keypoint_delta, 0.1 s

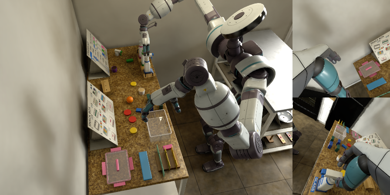R -30 1153 1594, 0 100 0, -3 0 -100, 34, tips 21 31 153, 34 85 155, 9 86 154. L 44 764 624, 0 100 0, 98 0 21, 119, tips 21 14 152, 30 -130 154, 6 -130 154. Base. Camera 1398, -2 73 68, 100 3 0

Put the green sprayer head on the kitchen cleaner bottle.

R500475499500500496500500505t500500500i500500500m500500500 L500500500
